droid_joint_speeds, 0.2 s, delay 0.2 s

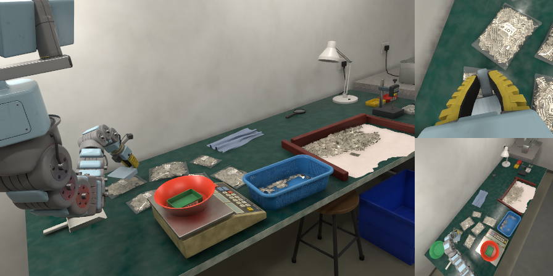R joints -50 20 -14 15 -34 -31 -149, 492 659 846, 44 24 -87, 50 -86 1, 18. Torso joints 150. Base. Camera 147 -759 1503, 44 81 -37, 84 -52 -13

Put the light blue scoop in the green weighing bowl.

[-0.02, 0.10, -0.12, -0.08, 0.08, 0.01, 0.02, 0.86, 0.000, 0.000, 0.000, 0.00]
